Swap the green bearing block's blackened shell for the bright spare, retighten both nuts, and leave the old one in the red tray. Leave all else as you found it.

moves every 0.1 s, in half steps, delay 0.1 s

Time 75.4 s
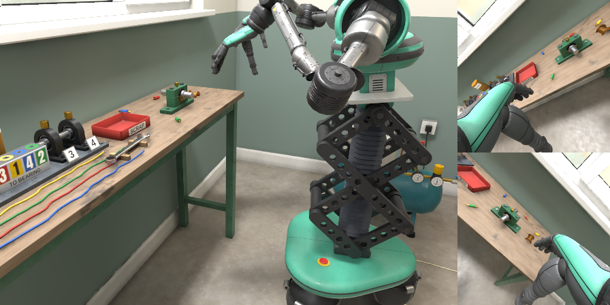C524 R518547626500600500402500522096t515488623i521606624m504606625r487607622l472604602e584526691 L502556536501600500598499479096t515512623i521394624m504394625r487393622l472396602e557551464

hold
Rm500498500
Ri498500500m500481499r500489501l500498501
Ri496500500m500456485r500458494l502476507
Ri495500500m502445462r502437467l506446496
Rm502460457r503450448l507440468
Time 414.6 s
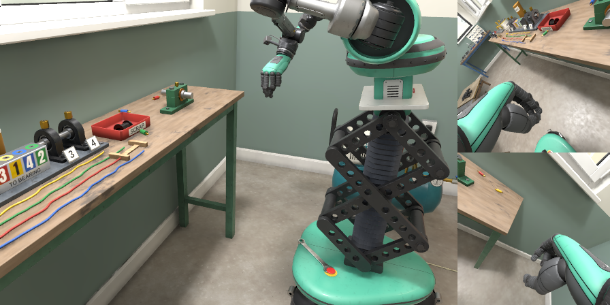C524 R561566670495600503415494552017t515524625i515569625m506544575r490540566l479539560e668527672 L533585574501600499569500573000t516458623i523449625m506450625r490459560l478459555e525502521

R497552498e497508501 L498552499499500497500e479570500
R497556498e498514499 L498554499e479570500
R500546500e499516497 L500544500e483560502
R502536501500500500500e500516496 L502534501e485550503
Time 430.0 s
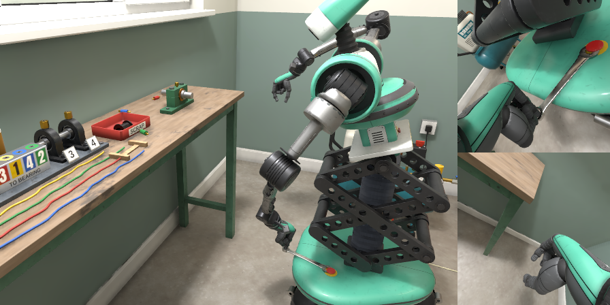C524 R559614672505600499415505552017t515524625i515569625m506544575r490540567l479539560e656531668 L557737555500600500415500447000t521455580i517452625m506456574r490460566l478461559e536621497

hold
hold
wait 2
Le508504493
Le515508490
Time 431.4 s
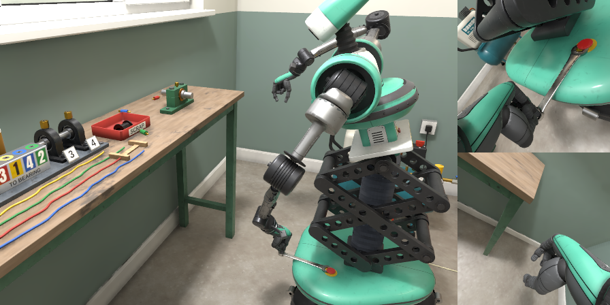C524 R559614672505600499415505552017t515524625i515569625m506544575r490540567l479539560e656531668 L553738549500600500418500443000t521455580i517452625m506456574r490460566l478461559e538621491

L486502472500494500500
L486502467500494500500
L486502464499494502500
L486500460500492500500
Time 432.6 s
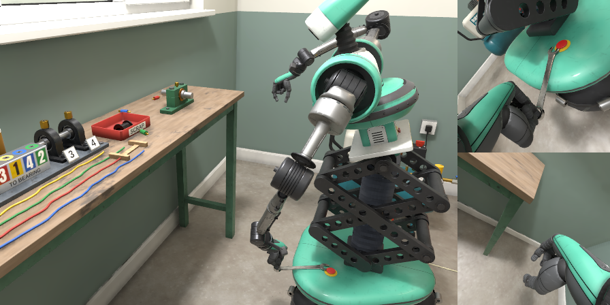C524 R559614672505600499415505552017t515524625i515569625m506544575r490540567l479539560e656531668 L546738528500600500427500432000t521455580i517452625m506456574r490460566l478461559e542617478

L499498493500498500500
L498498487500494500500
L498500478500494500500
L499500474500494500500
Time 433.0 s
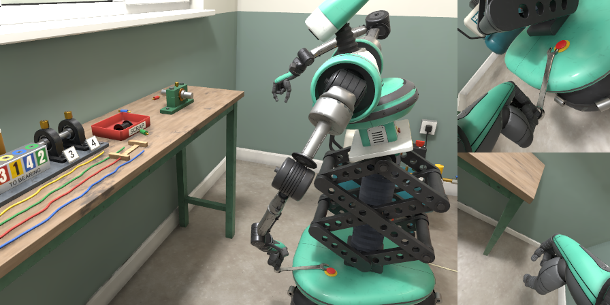C524 R559614672505600499415505552017t515524625i515569625m506544575r490540567l479539560e656531668 L546738526500600500429500430000t521455580i517452625m506456574r490460566l478461559e542617476

L498500467499494502500
L499500465499494502500
L501500466500494500500
L503500465500494500500
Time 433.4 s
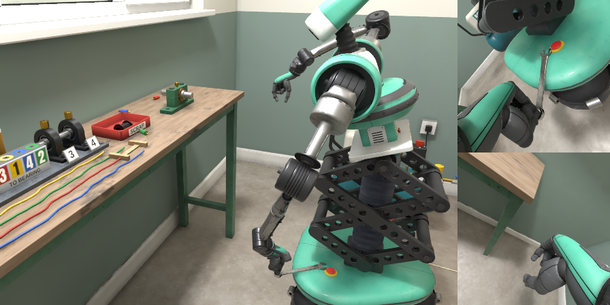C524 R559614672505600499415505552017t515524625i515569625m506544575r490540567l479539560e656531668 L546738520500600499432499427000t521455580i517452625m506456574r490460566l478461559e544616473

L505500466500494500500
L504500468500494500500
L506500473500494500500
L505500480500494500500
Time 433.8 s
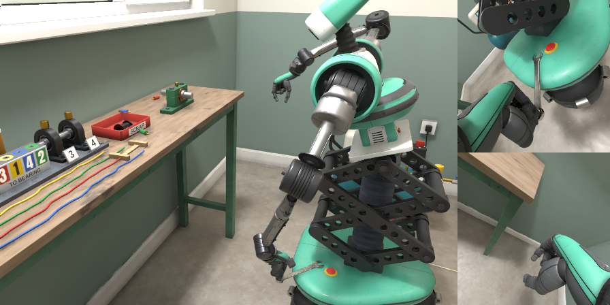C524 R559614672505600499415505552017t515524625i515569625m506544575r490540567l479539560e656531668 L547738512500600499435500424000t521455580i517452625m506456574r490460566l478461559e547614468

L505500487500496500500
hold
L500498500
hold
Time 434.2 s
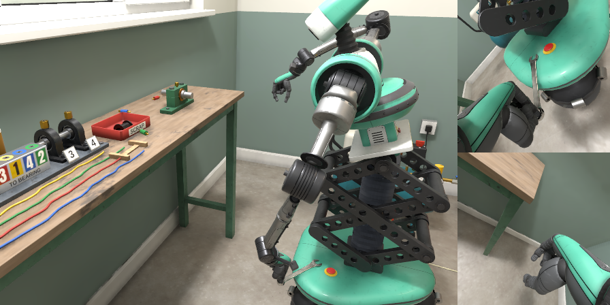C524 R559614672505600499415505552017t515524625i515569625m506544575r490540567l479539560e656531668 L548738511500600499437500423000t521455580i517452625m506456574r490460566l478461559e547614467

hold
L499498502
L500496504
L501490503
L500482500
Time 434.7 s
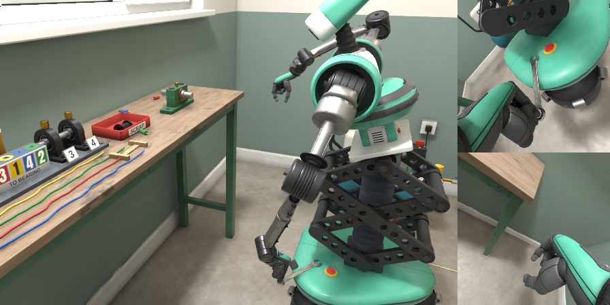C524 R559614672505600499415505552017t515524625i515569625m506544575r490540567l479539560e656531668 L548738511500600499437500423000t521455580i517452624m506456574r490460566l478461559e547613467

L500470500
L499462502
L500462500
L500470500
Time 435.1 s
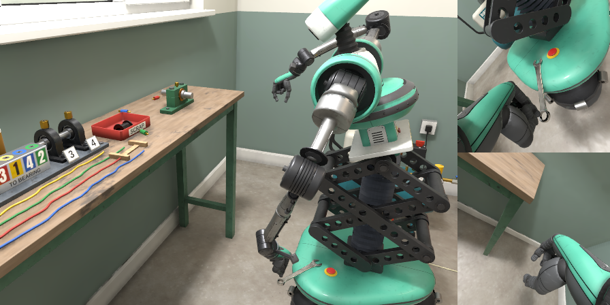C524 R559614672505600499415505552017t515524625i515569625m506544575r490540567l479539560e656531668 L548731511500600499437499423000t521455580i517452624m506456574r490460566l478461559e546609463

L502482501
hold
hold
hold
R500488500 L500490500
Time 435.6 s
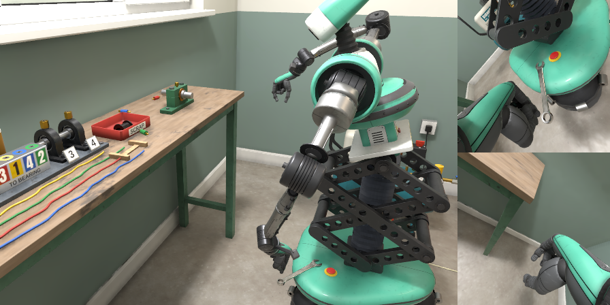C524 R559614672505600499415505552017t515524625i515569625m506544575r490540567l479539560e656531668 L548728511500600499437499423000t521455580i517452624m506456574r490460566l478461559e545605461

R500474500 L497478501
R500452500 L489458503
R498434499 L482442508
R500422500 L467434514
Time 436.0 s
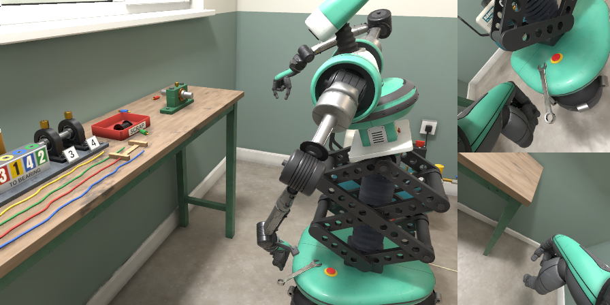C524 R559609672505600499415505552017t515524625i515569625m506544575r490540567l479539560e657529666 L547724512500600499437499422000t521455580i517452624m506456574r490460566l478461559e544602459

R500420500 L453432519
R499420502 L444430522
R499426502 L443432523
R500444500 L443434523
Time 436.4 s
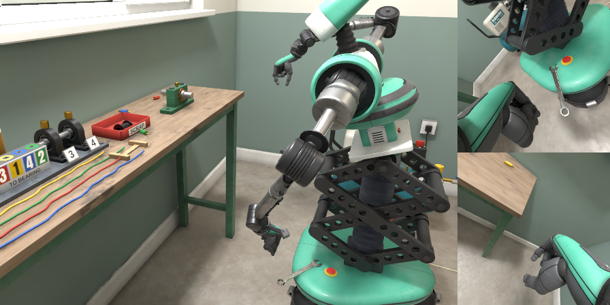C524 R559593672505600499415504552017t515524625i515569625m506544575r490540567l479539560e661527661 L538709515500600499437499422000t521455580i517452624m506456574r490460566l478461559e541593455

R500466500 L447440521
R500484500 L460454514503500499500
L476470510
L488486505500500500500
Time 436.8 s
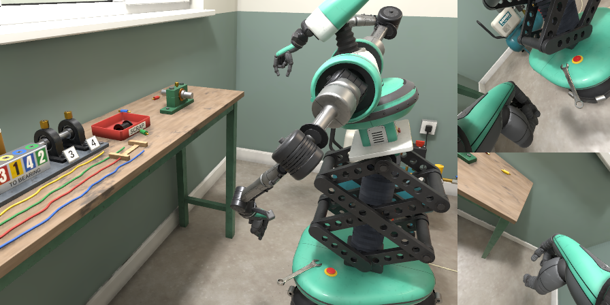C524 R559584672505600499415505552017t515524625i515569625m506544575r490540567l479539560e662527661 L527697519500600500437500422000t521455580i517452624m506456574r490460566l478461559e539589454

L496496503
hold
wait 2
Lt500500503i499492502m500500504
Lt498508528i499473504m499498520
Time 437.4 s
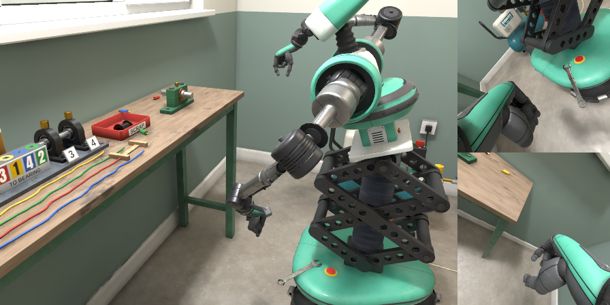C524 R559584672505600499415505552017t515524625i515569625m506544575r490540567l479539560e662527661 L525696520500600499437500422000t521455580i517452624m506456574r490460566l478461559e539588454

Lt495532543i502460504m499477542l501500500
Lt495550536i505453499m500445544
Lt496547515i506465496m501448528
Lt499525501i504484497
